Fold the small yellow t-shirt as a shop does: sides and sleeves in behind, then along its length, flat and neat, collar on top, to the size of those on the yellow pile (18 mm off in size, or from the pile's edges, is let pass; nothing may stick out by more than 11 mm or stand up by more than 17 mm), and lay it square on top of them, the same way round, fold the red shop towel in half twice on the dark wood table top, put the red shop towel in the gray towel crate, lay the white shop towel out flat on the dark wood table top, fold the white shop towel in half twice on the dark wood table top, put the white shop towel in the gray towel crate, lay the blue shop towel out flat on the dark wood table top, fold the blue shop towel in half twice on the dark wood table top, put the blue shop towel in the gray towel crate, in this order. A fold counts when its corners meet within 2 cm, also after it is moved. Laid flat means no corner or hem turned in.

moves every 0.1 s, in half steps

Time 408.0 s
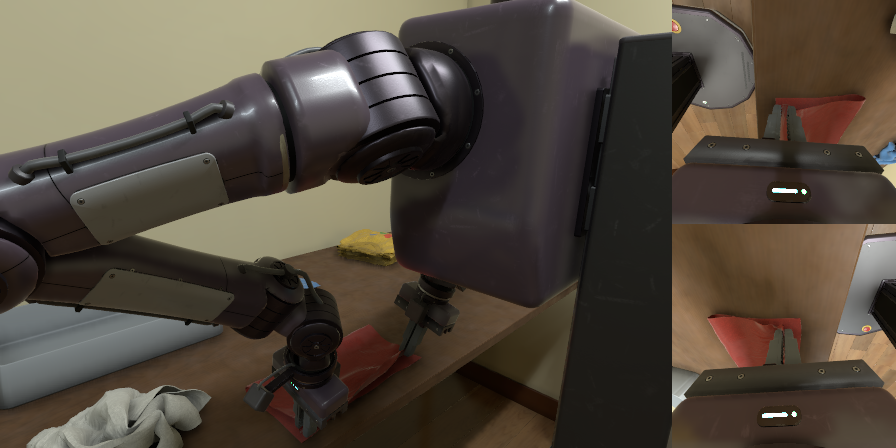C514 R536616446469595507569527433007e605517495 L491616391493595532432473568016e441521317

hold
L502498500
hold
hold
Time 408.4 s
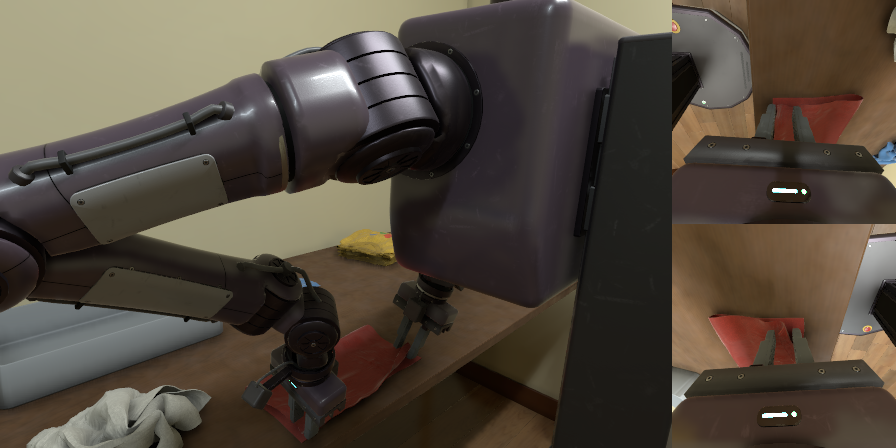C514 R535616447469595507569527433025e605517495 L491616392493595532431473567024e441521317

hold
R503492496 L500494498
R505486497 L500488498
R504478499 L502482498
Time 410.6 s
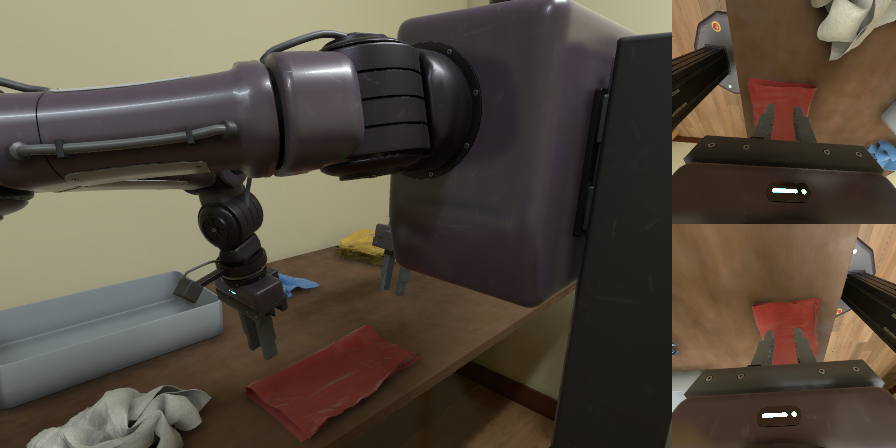C514 R529590460485598485571500430029e605502497 L475589399515598515428500570027e437509322

R500500500 L500502498
hold
hold
R502500498
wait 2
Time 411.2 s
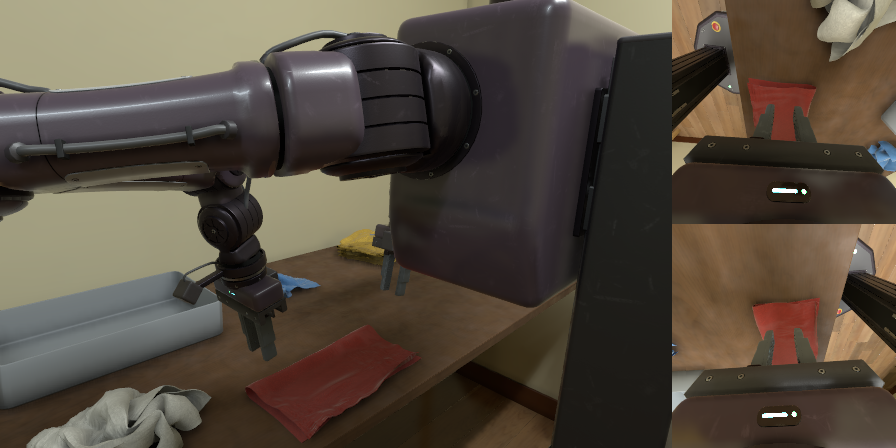C514 R529590460485598485571500430029e605502497 L474590399515598515428500570027e437509322

B499497505
B497491514
B495484525
B494479535
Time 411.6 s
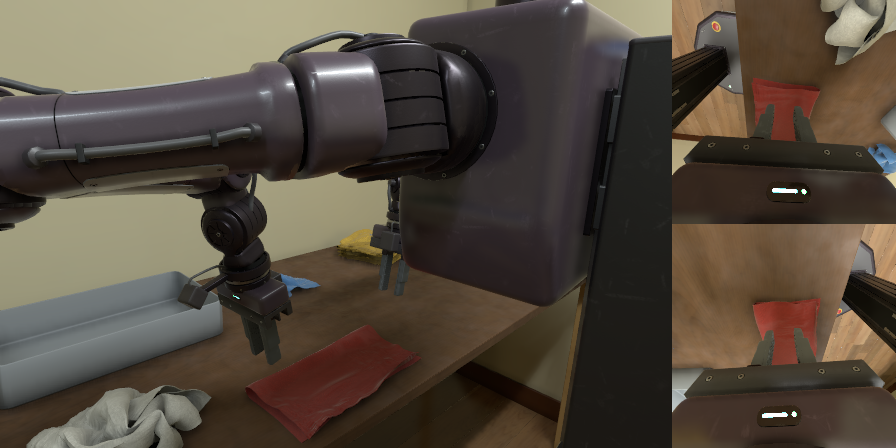C514 R529590460486598485575500434029e604502500 L477590396514598516425500566027e442509319

B493473544
B491468552
B490464560
B489460567
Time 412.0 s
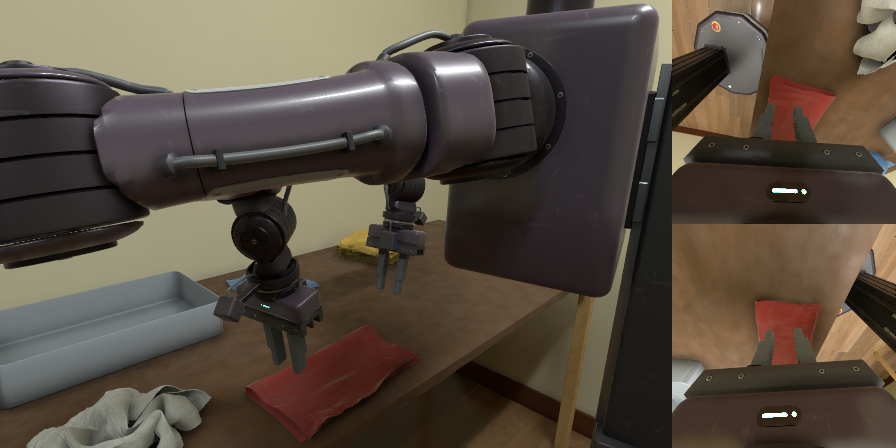C514 R528590461489598482585500447029e595502512 L487590390511598518415500552027e464509308

B489457572
B489455575
B488453577
B488452579
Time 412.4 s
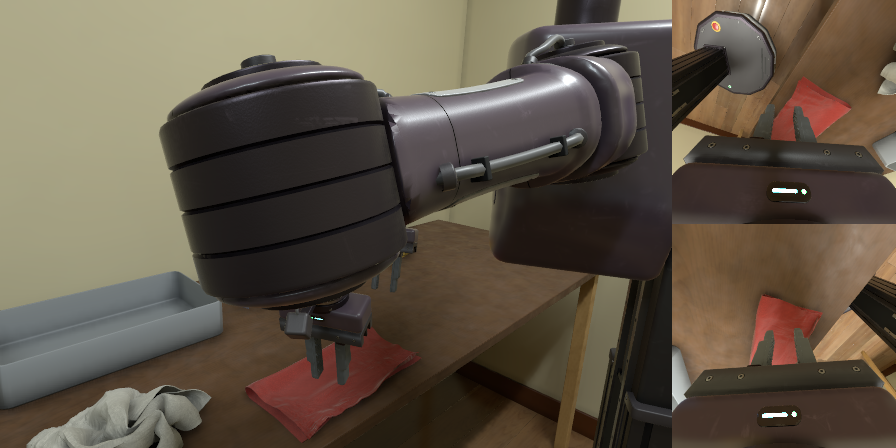C514 R525590463493598480595500468029e579502528 L502590384506598520405500531027e498509299

B488452579
B488453577
B489455574
B490458570
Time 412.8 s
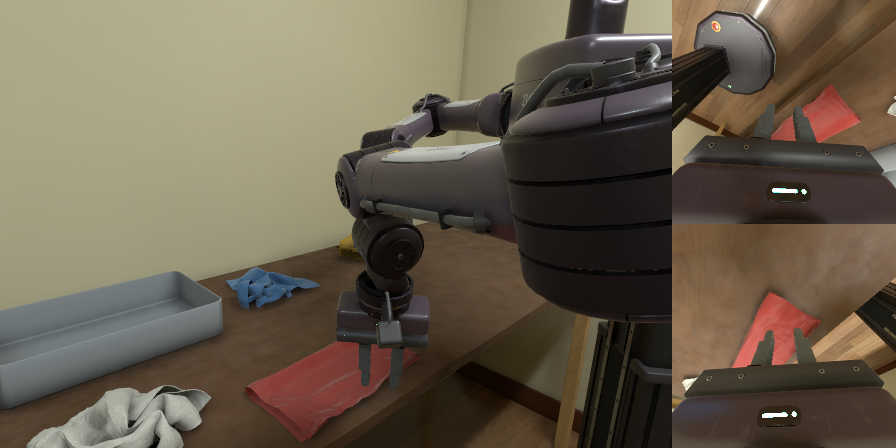C514 R523590464498598479600500491029e560502539 L519590382501598521400500508027e535509298

B490461565
B490465558
B491470550
B493475542
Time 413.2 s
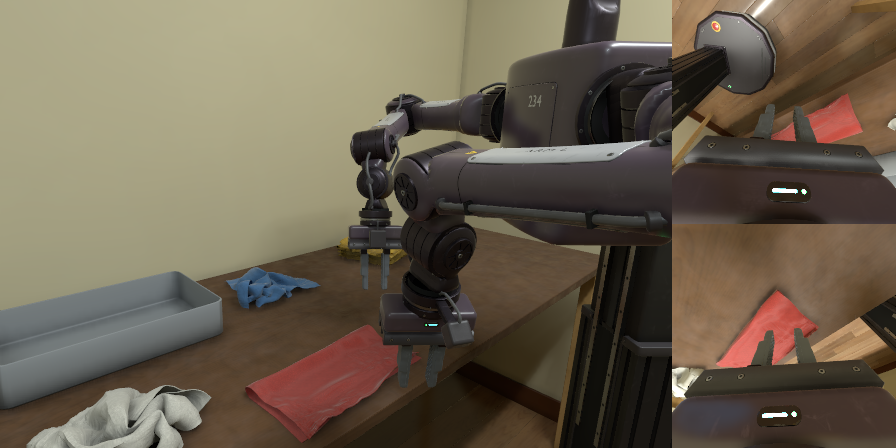C514 R521590464502598479600500508029e544502545 L531590383498598521400500491027e562509303

B494481533
B496487523
B498493512
hold
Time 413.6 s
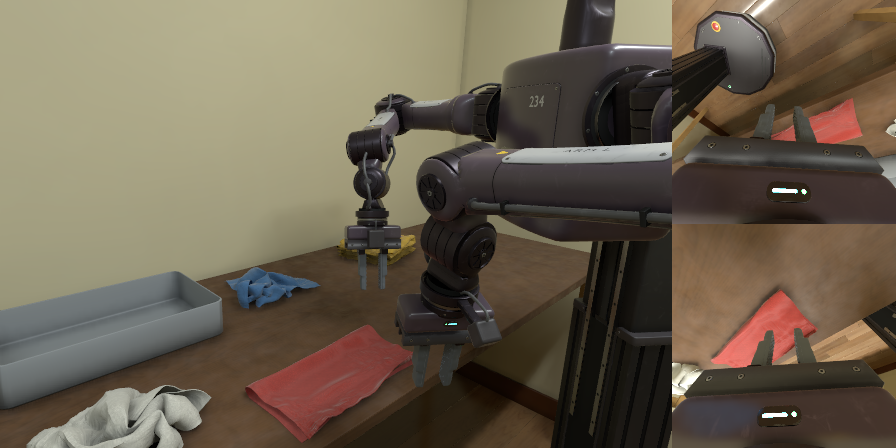C514 R520590464503598479599500514029e536502546 L535590383497598521401500485027e573509306

hold
hold
hold
hold
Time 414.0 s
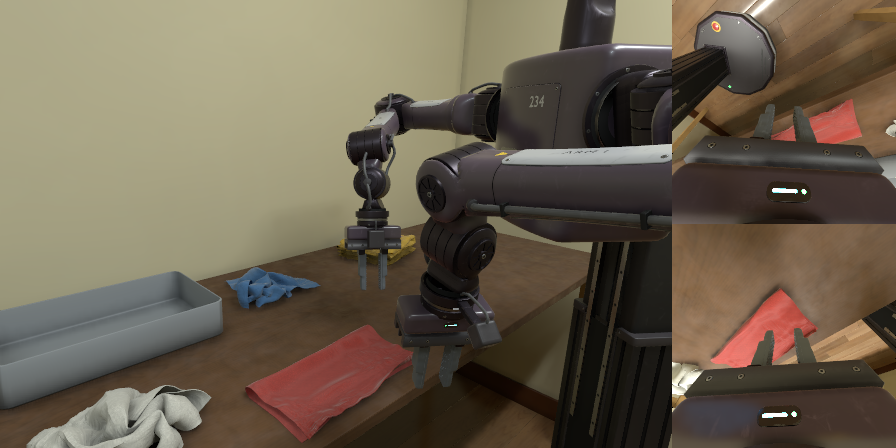C514 R520590464503598479599500514029e536502546 L535590383497598521401500486027e573509306

hold
hold
hold
R489502486500496500500 L489502502500496500500
R471506470502490500500 L474506507498490500503
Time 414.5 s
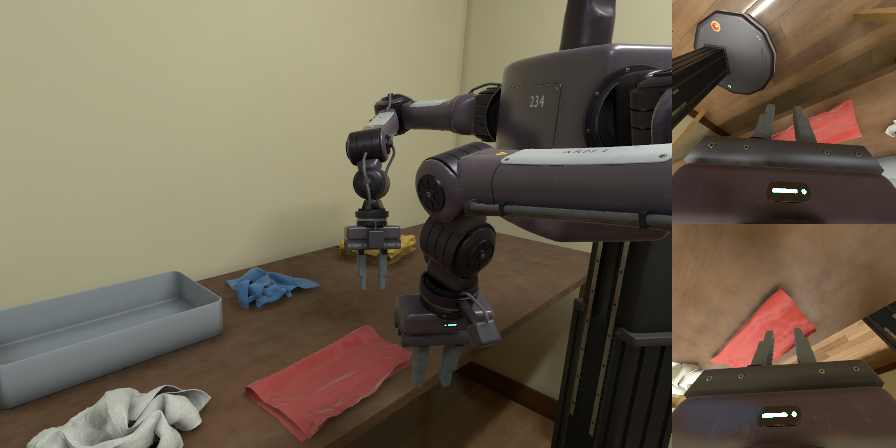C514 R519590463503598479599500515029e535502545 L534590383497598521401500484027e572509307

R452512454504482503500 L457512510496484499500
R440516444504478503503 L447516512496478497504
R436516439504478503500 L443518511496476497500
R436516439504476503500 L442516513496476499505
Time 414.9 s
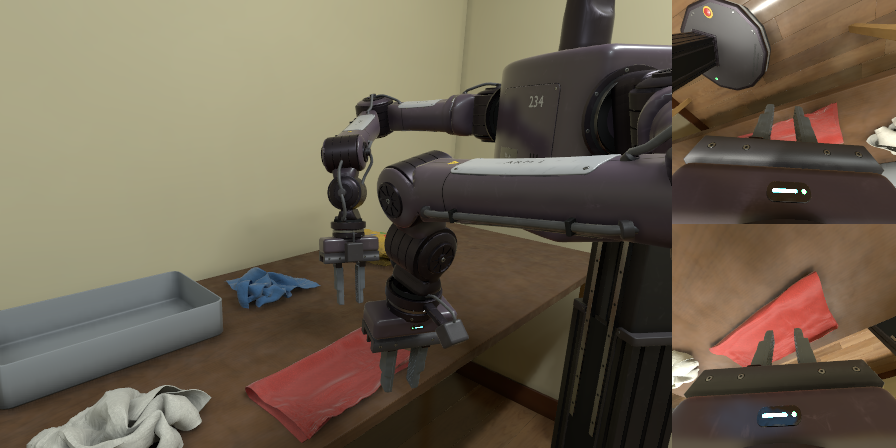C514 R506593451505598483596501530029e522503531 L522594386496598517405501470031e563512312

R436516439504476503500e452498413 L444514514496478499500
R436514439504478503504e457496408 L444514514496478499500
R435514436504478503500e465500406 L444516514496476499500
R437516437502476502500e472504403 L444516514496476499500e457508534
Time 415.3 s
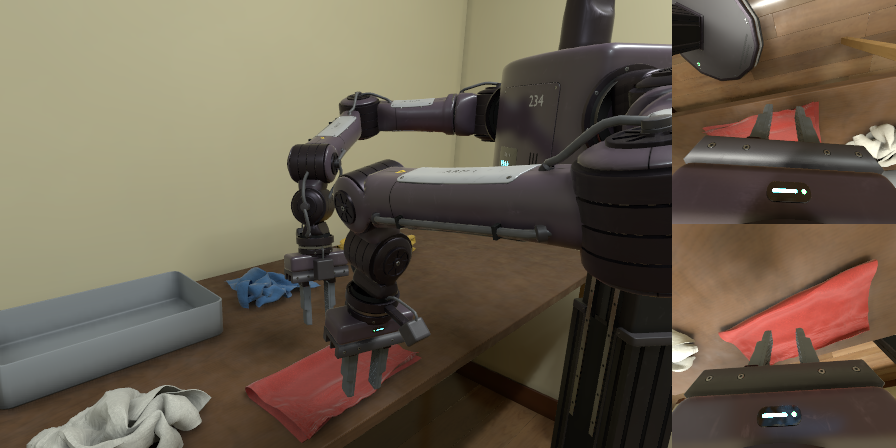C514 R492597437507599487589500546033e513503511 L510597389494599514412501453032e553515319

R434516438502476502500 L442516513496478499503e458506537
R434514440504478503500 L442514515496478499500e458500541
R436516441504478503500 L446518514496476499500e459502543
R438514441503478505503 L446514514496478499500e463504542
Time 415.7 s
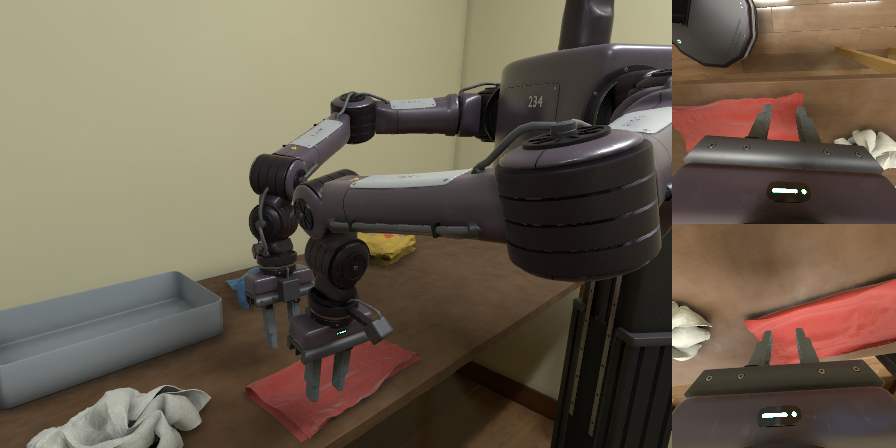C514 R477601423508599490579500562033e509504488 L497601392493599510421501439035e544515327

R448512453503482505500 L455510512498482500500e470506537
R464508466502488502500 L470506508498486502500e478502528
R483502484500494502500 L487502506
L497500504
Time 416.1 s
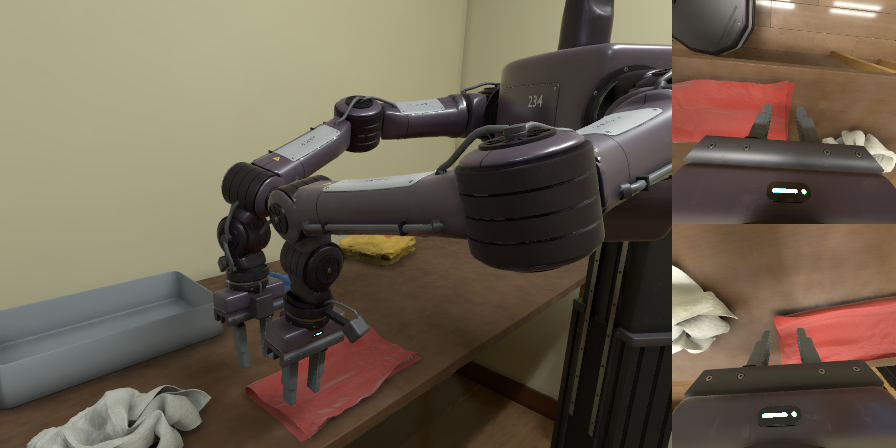C514 R468603415508599493572500569036e511506471 L489603393493599508428500431035e539516333

L502498502500500500500
R501498504
hold
hold
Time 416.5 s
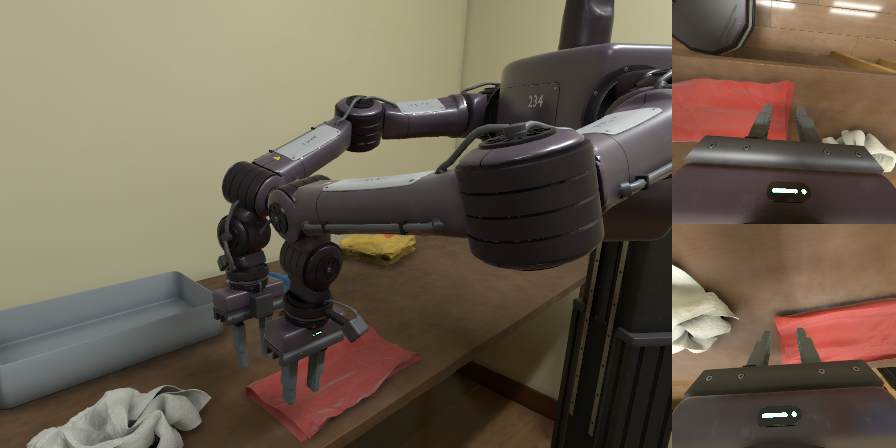C514 R468603415507599492572500569036e511506471 L489603393493599508428500431035e539516333

hold
hold
hold
hold
R505496505
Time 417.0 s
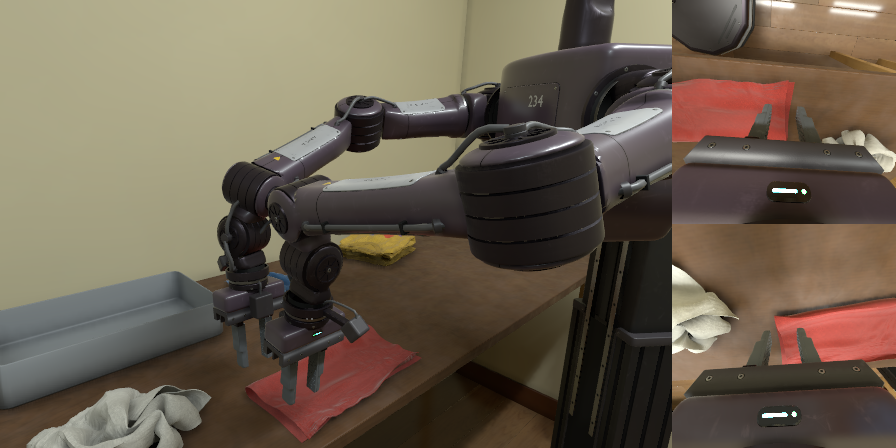C514 R468603415507599492572500569036e511506471 L489603393493599508428500431035e539516333

L504496503
hold
L502498502
R504498503
hold
R504504501 L504504501
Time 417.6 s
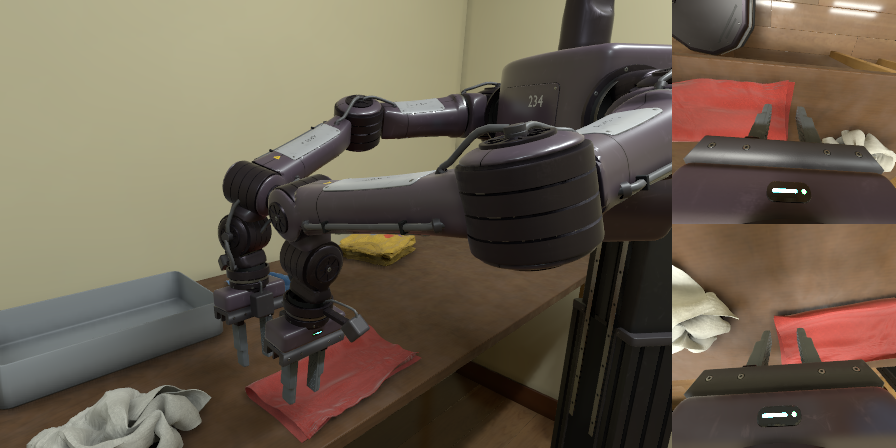C514 R468603415507599492572500569036e511506472 L489603393493599508428500431035e539516333

R507514497502500498500 L504514501500500498500
R509526494505500497497 L504524499501500496503
R510534490505500497500 L504534499503500494500
R510536490504500499500 L506538499503500494500
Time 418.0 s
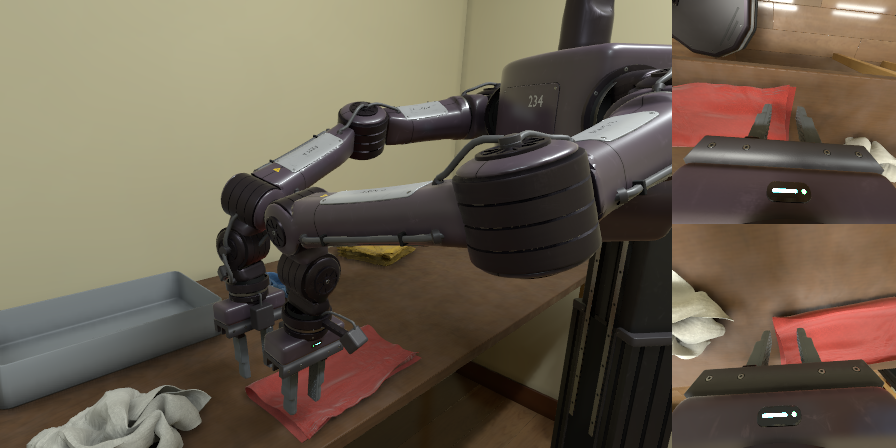C514 R469608414509599495572497569036e513510465 L490608393496600509428503431035e539518334

R507532495504500499500 L506534501503500496500
R506528501 L504528501
R506524503 L502524500
R505520505 L502520502
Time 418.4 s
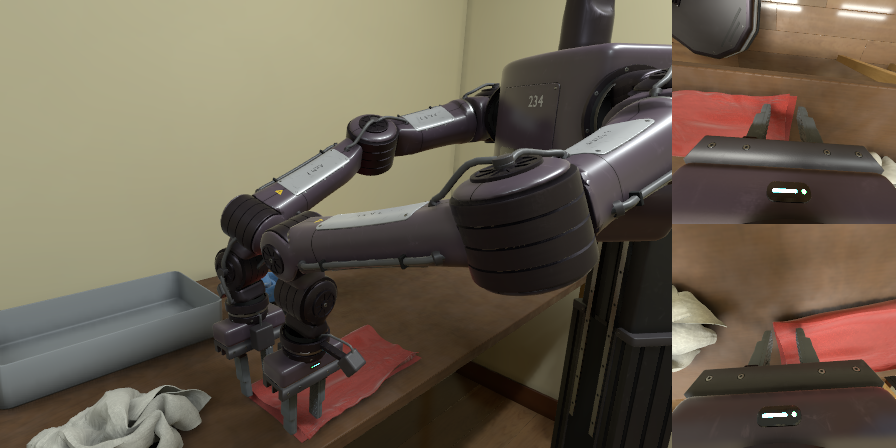C514 R469615412510599497572495569033e517516458 L490615392497599510428505431038e540521335

R505512505 L502514502
R505506505 L502506502500500500500
hold
hold
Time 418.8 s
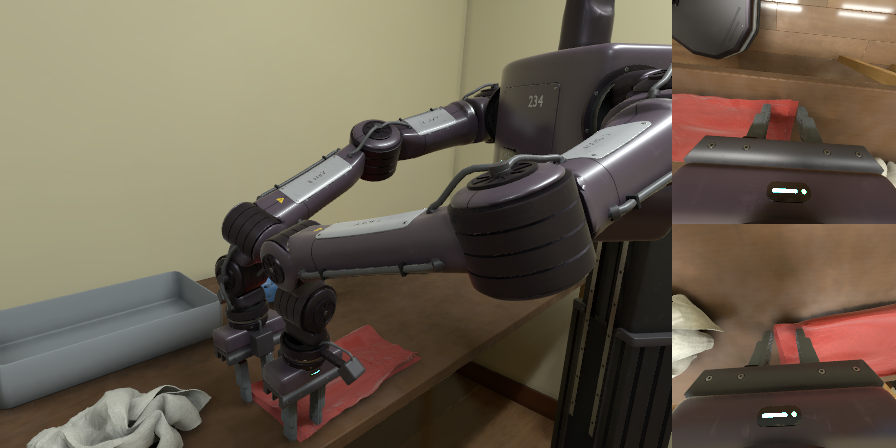C514 R469618412510599497572495569033e519517456 L490618393497599510428505431038e539522335

hold
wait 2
R507498505
hold
hold
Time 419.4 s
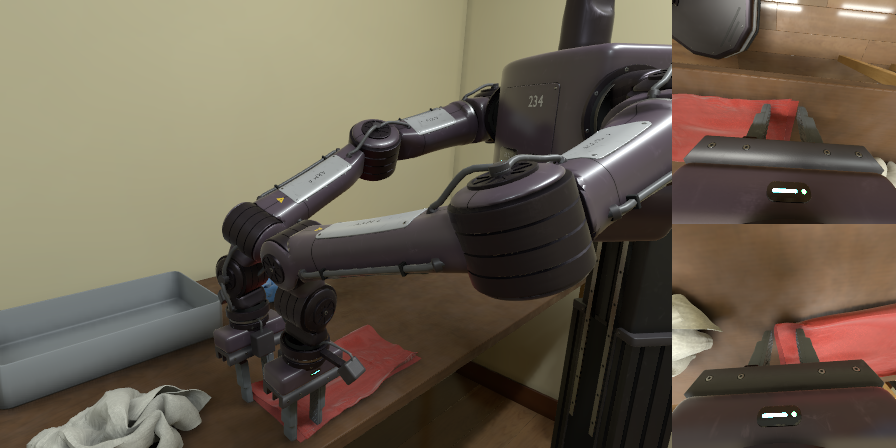C514 R470618413510599497572495569033e518517457 L490618393497599510428505431038e539522335

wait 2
R505500505 L502500502
R505502505 L502502502
R507504503 L502504502
R507504503 L502504502
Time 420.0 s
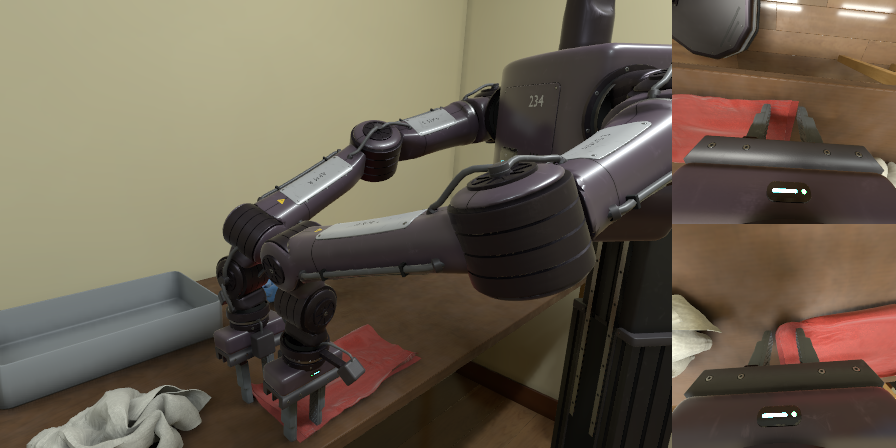C514 R470618413510599497572495569033e519518456 L490618393497599510428505431038e539523336

L502506502
hold
R506502503500500500500
hold
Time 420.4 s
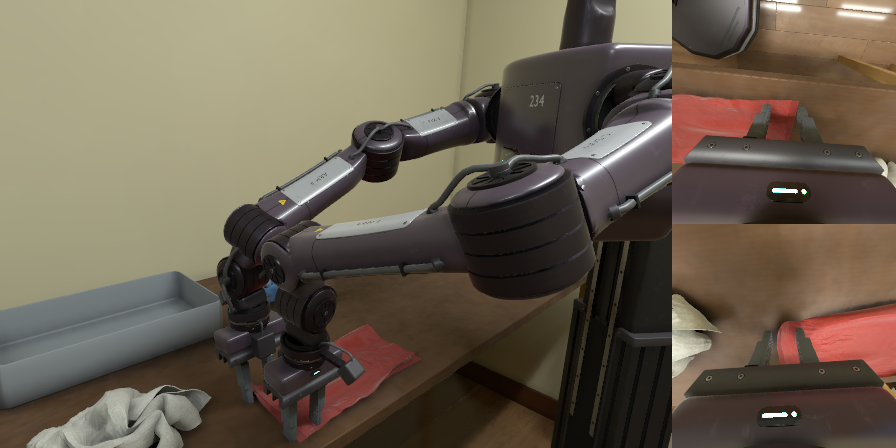C514 R470618413510600497572495569033e519518456 L490618393497599510428505431038e539523336

hold
R506502503500500500494 L504504503500500498492
hold
hold
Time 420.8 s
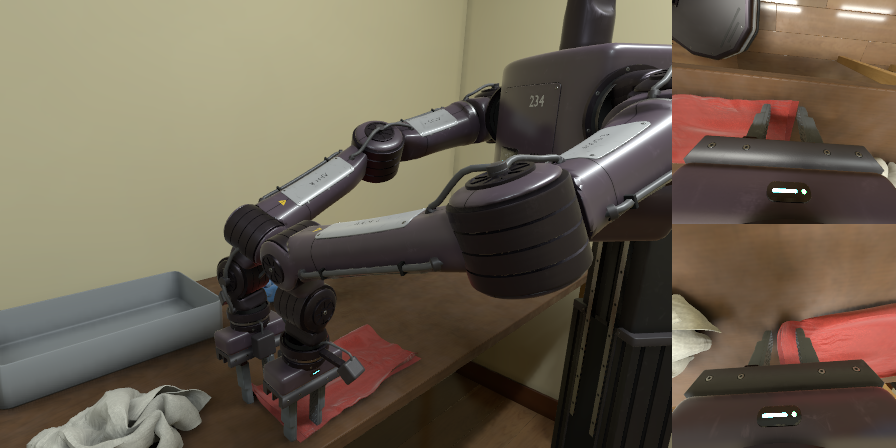C514 R470618413509600498572495569033e519518455 L490618393498600509428505431038e539523336

hold
hold
L502504500
R506502503498500500494 L502504500500500500494
